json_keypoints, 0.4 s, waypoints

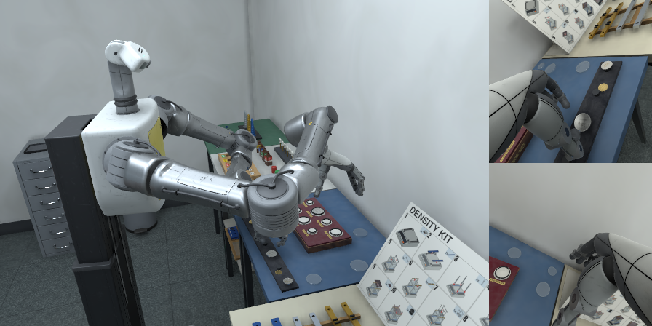R 647 -116 273, 0 0 -100, 100 0 0, 104, tips 9 -10 133, 25 112 135, 7 113 135, -11 113 131. L 452 -40 51, 1 -4 -100, -89 46 -3, 24, tips 15 -23 123, 17 -79 123, 7 -47 80, -11 -43 71. Base. Camera 335 -1167 851, 4 91 -40, 100 -7 -6
{"right": {"points": [647.1, -116.3, 393.4, 585.0, -116.4, 273.5, 708.7, -116.3, 273.2], "thumb": [8.8, -10.0, 133.1], "index": [24.9, 112.2, 134.9], "middle": [6.5, 112.7, 135.3], "ring": [-11.4, 113.1, 131.4]}, "left": {"points": [450.6, -34.5, 171.1, 432.2, -29.5, 50.6, 470.9, -49.8, 51.8], "thumb": [15.1, -22.9, 122.7], "index": [17.1, -78.6, 123.3], "middle": [7.0, -46.9, 79.9], "ring": [-10.7, -43.5, 71.1]}, "base": [0.0, 0.0, 0.000]}

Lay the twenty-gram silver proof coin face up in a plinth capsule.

{"right": {"points": [647.2, -116.3, 393.4, 585.0, -116.3, 273.6, 708.7, -116.2, 273.2]}, "left": {"points": [450.6, -41.5, 140.2, 433.6, -37.4, 19.7, 469.3, -56.1, 20.8], "thumb": [15.3, -23.9, 121.7], "index": [17.1, -77.1, 123.3], "middle": [7.0, -46.9, 80.0], "ring": [-10.7, -43.5, 71.2]}, "base": [-0.1, 0.0, 0.000]}
